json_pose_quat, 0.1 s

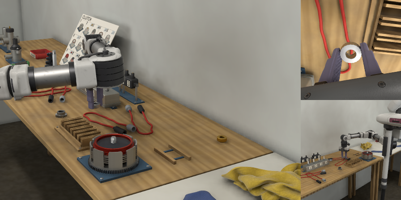R 605 334 81, 1 1 -100, -79 -61 -2, 33. Base. Camera 427 -1250 648, 22 92 -33, 97 -23 1
{"arm": {"position": [0.605, 0.334, 0.081], "rotation": [0.008, -0.897, 0.442, -0.002], "gripper": 0.033}, "base": [0.000, 0.000, 0.000]}

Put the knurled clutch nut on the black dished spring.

{"arm": {"position": [0.608, 0.268, 0.092], "rotation": [0.005, -0.947, 0.321, -0.003], "gripper": 0.023}}
